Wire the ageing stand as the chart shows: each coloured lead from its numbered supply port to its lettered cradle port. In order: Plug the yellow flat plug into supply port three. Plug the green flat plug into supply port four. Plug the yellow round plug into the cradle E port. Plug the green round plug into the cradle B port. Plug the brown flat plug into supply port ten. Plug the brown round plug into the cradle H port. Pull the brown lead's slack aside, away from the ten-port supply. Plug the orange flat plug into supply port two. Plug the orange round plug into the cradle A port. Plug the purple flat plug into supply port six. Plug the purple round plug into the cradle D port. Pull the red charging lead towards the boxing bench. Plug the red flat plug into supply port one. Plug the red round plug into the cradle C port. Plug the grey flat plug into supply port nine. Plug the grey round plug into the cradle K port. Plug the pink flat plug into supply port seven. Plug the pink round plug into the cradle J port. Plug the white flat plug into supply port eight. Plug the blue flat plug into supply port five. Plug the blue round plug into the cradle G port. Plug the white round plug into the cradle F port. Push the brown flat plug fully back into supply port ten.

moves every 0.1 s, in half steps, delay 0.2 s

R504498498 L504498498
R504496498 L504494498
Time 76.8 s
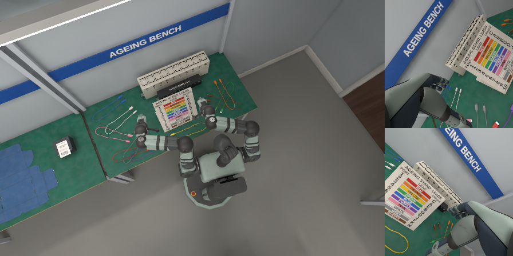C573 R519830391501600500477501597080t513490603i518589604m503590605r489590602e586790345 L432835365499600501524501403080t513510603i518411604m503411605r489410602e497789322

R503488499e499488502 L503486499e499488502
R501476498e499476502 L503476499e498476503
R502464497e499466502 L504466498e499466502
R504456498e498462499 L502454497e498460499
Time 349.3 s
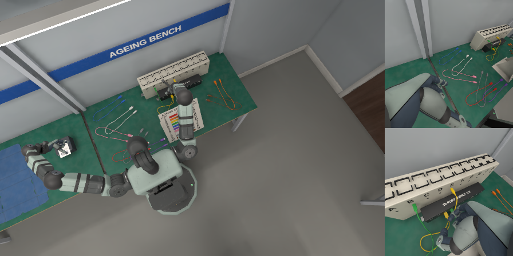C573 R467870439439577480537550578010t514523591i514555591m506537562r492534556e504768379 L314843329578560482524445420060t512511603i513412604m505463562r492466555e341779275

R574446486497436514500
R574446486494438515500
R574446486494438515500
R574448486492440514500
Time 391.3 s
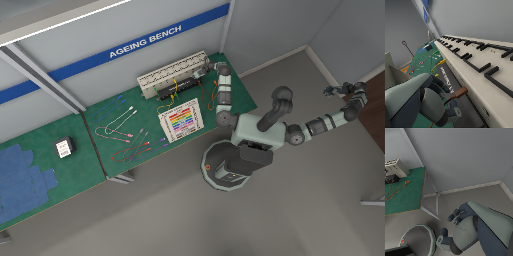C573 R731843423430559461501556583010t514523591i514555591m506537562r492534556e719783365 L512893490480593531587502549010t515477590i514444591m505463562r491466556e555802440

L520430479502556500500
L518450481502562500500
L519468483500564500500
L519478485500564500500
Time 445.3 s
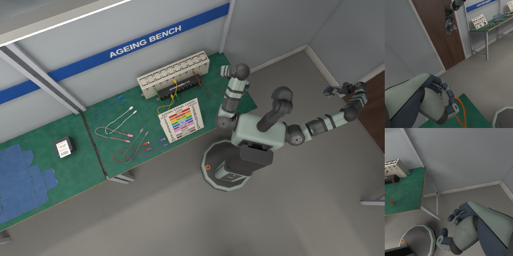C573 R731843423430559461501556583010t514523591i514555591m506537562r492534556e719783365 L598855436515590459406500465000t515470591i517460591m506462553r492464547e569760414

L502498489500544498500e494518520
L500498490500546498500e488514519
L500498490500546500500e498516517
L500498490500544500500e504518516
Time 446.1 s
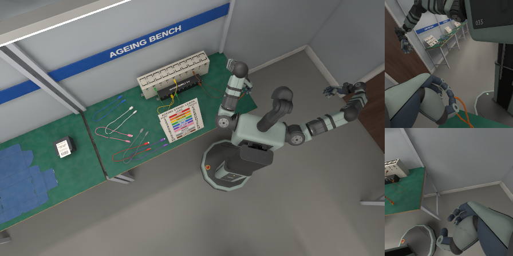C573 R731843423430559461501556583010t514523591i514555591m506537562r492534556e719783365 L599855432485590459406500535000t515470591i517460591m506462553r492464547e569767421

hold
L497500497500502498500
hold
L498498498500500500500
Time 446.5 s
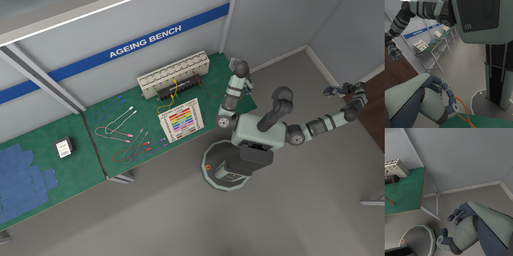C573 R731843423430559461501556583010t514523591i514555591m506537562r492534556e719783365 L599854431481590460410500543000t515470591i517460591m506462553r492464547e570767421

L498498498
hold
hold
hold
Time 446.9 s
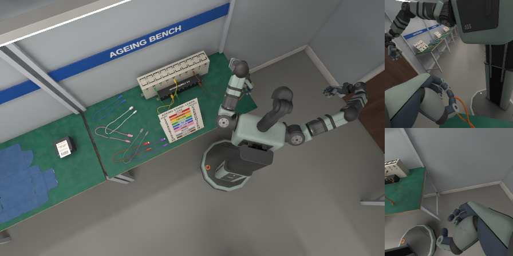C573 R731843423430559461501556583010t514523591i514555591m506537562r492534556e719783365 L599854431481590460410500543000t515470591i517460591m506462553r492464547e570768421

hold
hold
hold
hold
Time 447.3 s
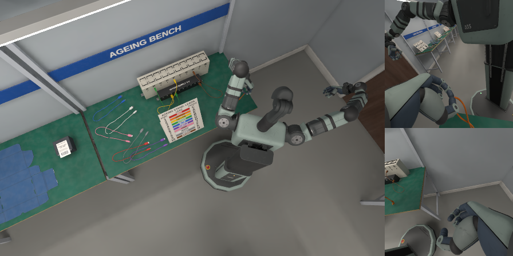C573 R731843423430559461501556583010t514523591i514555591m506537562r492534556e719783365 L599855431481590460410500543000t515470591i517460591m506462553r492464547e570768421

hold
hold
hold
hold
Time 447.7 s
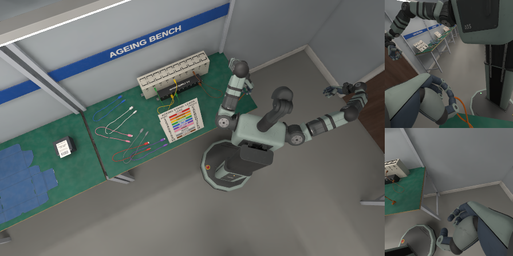C573 R731843423430559461501556583010t514523591i514555591m506537562r492534556e719783365 L599854431481590460410500543000t515470591i517460591m506462553r492464547e570768421

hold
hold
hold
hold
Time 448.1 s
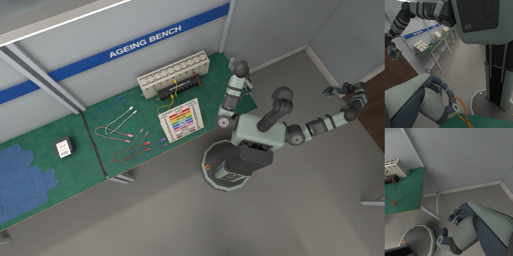C573 R731843423430559461501556583010t514523591i514555591m506537562r492534556e719783365 L599855431481590460410500543000t515470591i517460591m506462553r492464547e570768421

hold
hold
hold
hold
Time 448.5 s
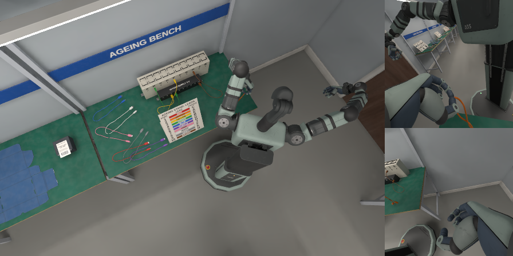C573 R731843423430559461501556583010t514523591i514555591m506537562r492534556e719783365 L599855431481590460410500543000t515470591i517460591m506462553r492464547e570768421

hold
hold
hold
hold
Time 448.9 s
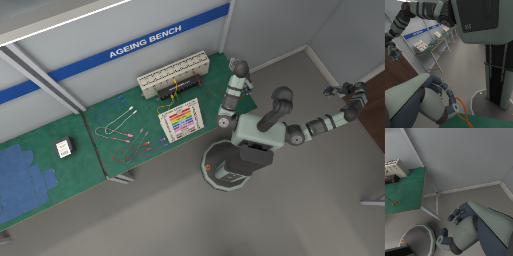C573 R731843423430559461501556583010t514523591i514555591m506537562r492534556e719783365 L599855431481590460410500543000t515470591i517460591m506462553r492464547e570768421

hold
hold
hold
L502512502500490500500
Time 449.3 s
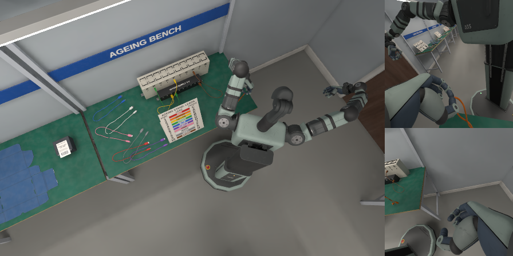C573 R731843423430559461501556583010t514523591i514555591m506537562r492534556e719783365 L599855431481590460410500543000t515470591i517460591m506462553r492464547e570768421

L510526506500480500500
L514534509500474500500
L515536511500472500500
L515534511502472500500
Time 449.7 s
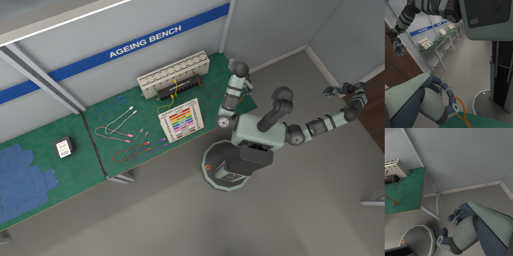C573 R731843423430559461501555583010t514523591i514555591m506537562r492534556e719783365 L601858432485590458406500534000t515470591i517460591m506462553r492464547e570769422

L514534509502472500500
L514534509500472500500
L514534509500474500500
L514534509502474500500
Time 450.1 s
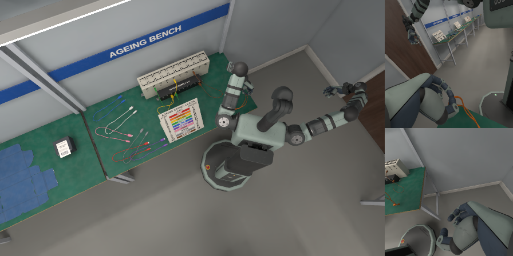C573 R731843423430559461501556583010t514523591i514555591m506537562r492534556e719783365 L605867435495590456401500510000t515470591i517460591m506462553r492464547e570773426

L512528508502476500500
L505516503
L500504500500496500500
hold
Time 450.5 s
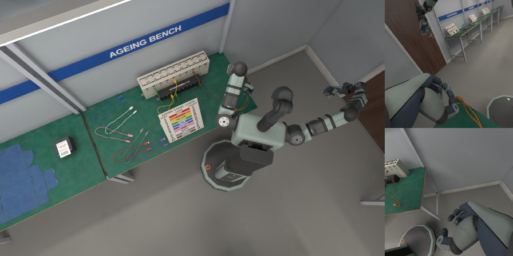C573 R731843423430559461501556583010t514523591i514555591m506537562r492534556e719783365 L608874437502590456400500495000t515470591i517460591m506462553r492464547e571776427

hold
L502514508502498498500
L509532521502494498500
L511546530500488500500
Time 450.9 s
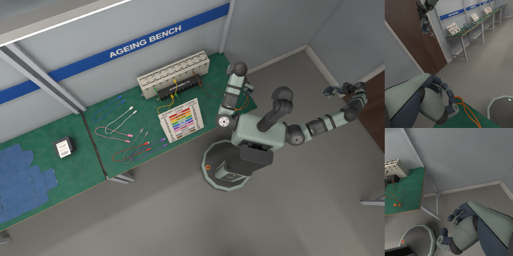C573 R731843422430559461501555583010t514523591i514555591m506537562r492534556e719783365 L609875438503590456400500493000t515470591i517460591m506462553r492464547e570777428

L512552534500484500500
L508554535500480500500
L506554534500476500500
L504556534502474500500
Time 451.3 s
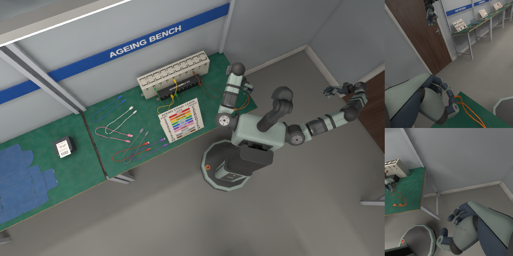C573 R731844423430559461501556583010t514523591i514555591m506537562r492534556e719783365 L612885445507590456401500484000t515470591i517460591m506462553r492464547e570785432

L502556534502474500500
L501558533500476500500
L499558533500476500500
L497558531502476500500
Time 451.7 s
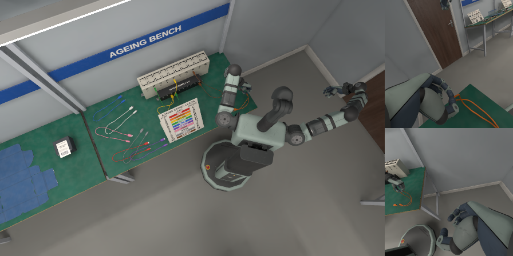C573 R731843423430559461501555583010t514523591i514555591m506537562r492534556e719783365 L613897453515590459406500465000t515470591i517460591m506462553r492464547e568796437

L496560530502478500500t500493497
L496560528502480500500
L494560526500482500500t500494497
L493562524500486500500i500505496
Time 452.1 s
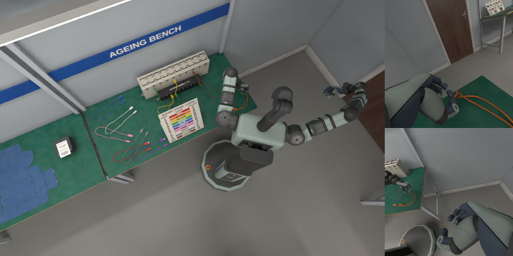C573 R731843423430559461501556583010t514523591i514555591m506537562r492534556e719783365 L613911461522590462413500450000t515470591i517460591m506462553r492464547e565809439

L492560520502490500500
L490550512502492500500i500506496
L491538506i500505496
L495520503
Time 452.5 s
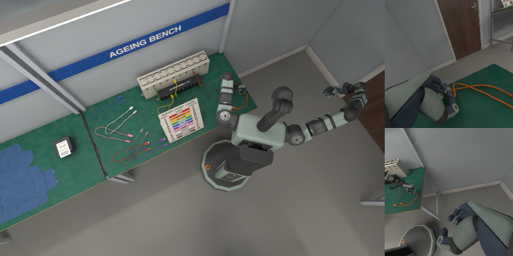C573 R731843423430559461501556583010t514523591i514555591m506537562r492534556e719783365 L611925466525590464419500442000t515470591i517459591m506462553r492464547e563824440

L498506500
hold
L499498496i499505497
hold
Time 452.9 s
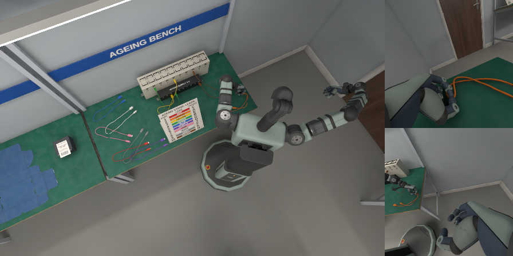C573 R731843423430559461501555583010t514523591i514555591m506537562r492534556e719783365 L611929467526590465419500441000t515470591i518460591m506462553r492464547e562830439

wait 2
Lr500500501
Lt500498498i499500498m500501503r500501503
Lt500504499i498491500m499500505r500501504
Lt500507500i498486500m499501508r500501505
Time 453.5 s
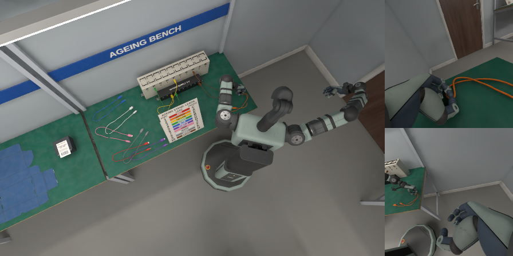C573 R731843423430559461501556583010t514523591i514555591m506537562r492534556e719783365 L611929467526590465419500441000t515470591i517460591m506462553r492464547e562830439

Li498486501r500501505
Lt500504500i499492500m500501503r500501504
Li499497500m500500502r500501503
hold
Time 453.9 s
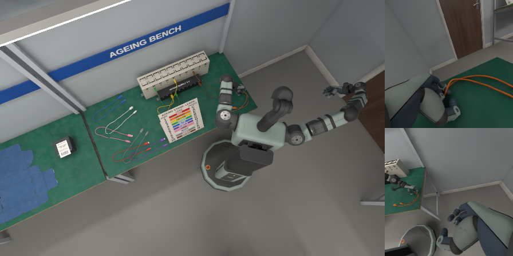C573 R731843423430559461501556583010t514523591i514555591m506537562r492534556e719783365 L611929467526590465419500441008t514476591i515446591m505464561r492466553e562830439

L498492498
L496472501
L493454504
L491452506
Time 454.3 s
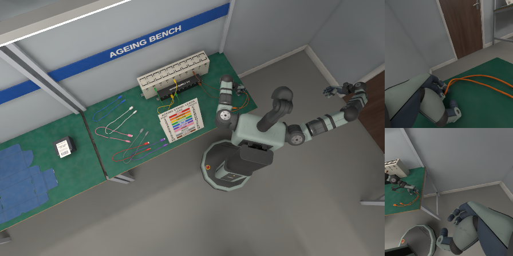C573 R731843423430559461501556583010t514523591i514555591m506537562r492534556e719783365 L611928467526590465419500441010t514476590i514444591m505464562r492467556e562829439

L491460506
L495478503
hold
hold
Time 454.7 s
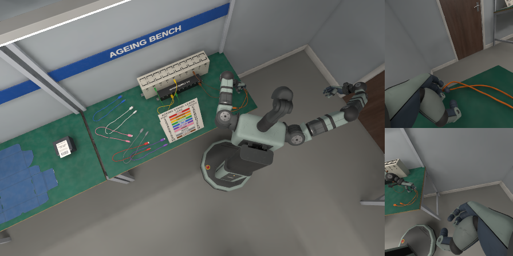C573 R731843423430559461501556583010t514523591i514555591m506537562r492534556e719783365 L610918468526590465419500441010t514476590i514444591m505464563r492467556e561819440

L503510497t500503500i500498500
L507518494t499507501i499494500
L507520494t499509501i499491500
L505518495t498511501i499489500
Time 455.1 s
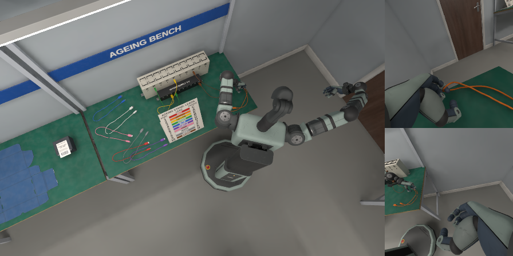C573 R731843423430559461501556583010t514523591i514555591m506537562r492534556e719783365 L610920468526590465419500441012t514478590i514443591m505464563r492467556e562821440

Lt499510502i499489503
L500502498t499512506i499490506
Lt500510509i500490510
Li500494507
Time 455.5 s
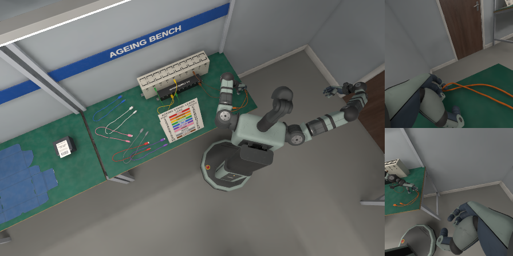C573 R731843423430559461501556583010t514523591i514555591m506537562r492534556e719783365 L612923468526590465419500441030t513490592i513430593m505464563r492467556e562824440

Li500497504
Lt500502501
Lt500501501
hold
hold
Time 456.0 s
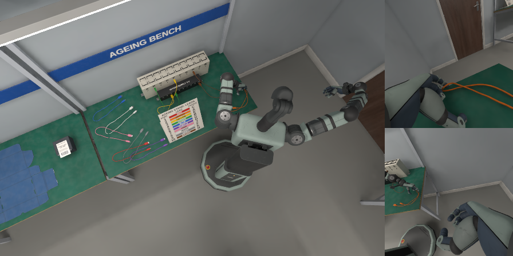C573 R731843423430559461501556583010t514523591i514555591m506537562r492534556e719783365 L612923468526590465419500441044t513500601i512422602m505464563r492467556e562824440

hold
L495476495500490500500t500497496i500503496
L492452494502478502500t500493491i500507491
L489448488505464503500t500490490i500509490
L486454483503454505500t501490492i501509493
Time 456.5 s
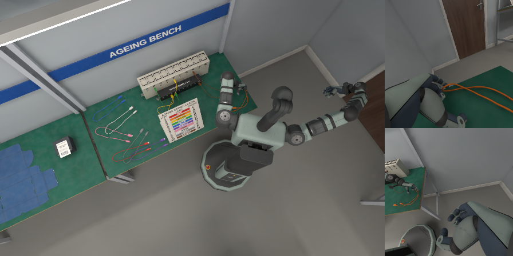C573 R731843423430559461501556583010t514523591i514555591m506537562r492534556e719783365 L611920468528590466423500436041t513498600i513424600m505464563r492467556e562821440

L483458481504448507500t501490496i501509497
L482466484504444509500t501490499i501510500
L482472484504442509500t501491500i501508500
L482476484502442508500t500499500i500501500m500500499r500500499
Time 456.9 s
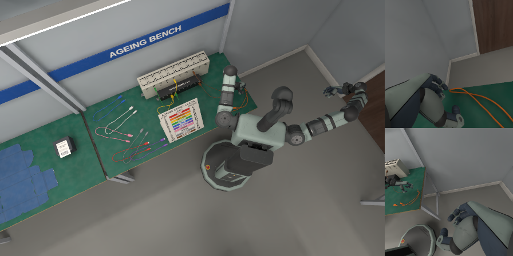C573 R731843422430559461501556583010t514523591i514555591m506537562r492534556e719783365 L609910465533592481451500413023t514485590i513436591m505464563r492467556e563803439

L483478481502442508500t499505500i500501500r500499500
L483480481500442510500t499503500i500504500
L483480481500442510500t500498500
L484480483500444510500m500500501
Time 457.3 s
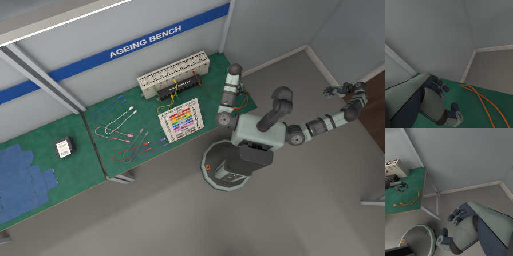C573 R731843423430559461501556583010t514523591i514555591m506537562r492534556e719783365 L605904461532595499499499400018t513484591i514441592m505463562r492466555e571792435

L484482485498448511500t501495500i500501500r500501500
L484486485498452509500t501496500
L485490487499460506500t500500499i500502499
L490492490499472504500t500497498i501505498m500500498r500500498
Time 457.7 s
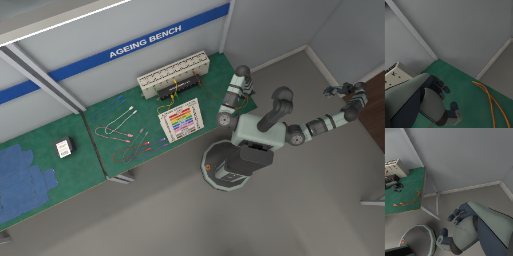C573 R731843423430559461501556583010t514523591i514555591m506537562r492534556e719783365 L602900459526596509533500406012t514479591i514445592m505464562r492466556e579791432

L492496494500486502500t500499500i500500499m500499500r500499500
Lt500498500i500501500m500500499
Lt500500501i499497501m500500501r500500501
hold
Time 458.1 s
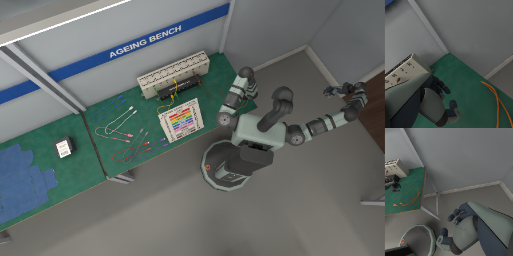C573 R731843423430559461501556583010t514523591i514555591m506537562r492534556e719782365 L601899457522597513549501413009t514477590i515446590m505463562r492466555e584791430

L500500498 B499499500
B492495499
B480489497
L500496492500500500500 B472485496
L501492485 B474486496
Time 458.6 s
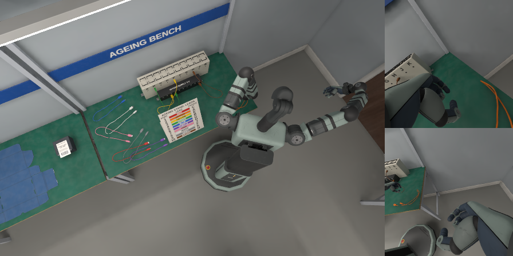C573 R731844422430559461501556583010t514523591i514555591m506537562r492534556e720783364 L601899457522597513549500413010t514477590i514444591m505464562r492466556e585792428

B486492498
hold
hold
hold
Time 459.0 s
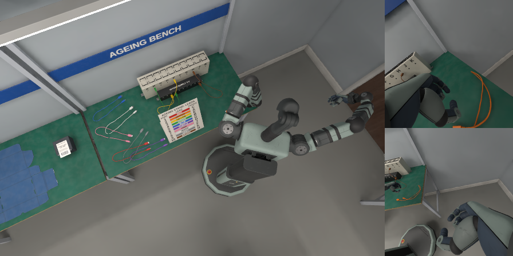C573 R736843405429560463502554584010t514523591i514555591m506537562r492534556e723782351 L607898442521597513548502412010t514477590i514444591m505464562r492466556e589791417

hold
hold
hold
hold
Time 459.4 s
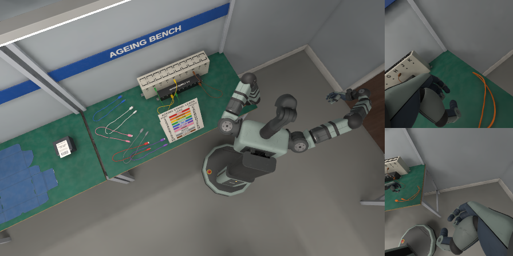C573 R734844412429559461502556583010t514523591i514555591m506537562r492534556e723783353 L605900447522597512548500412010t514477590i514444591m505464562r492466556e588791418

hold
hold
L493502497500484500500
L491500488500468500500
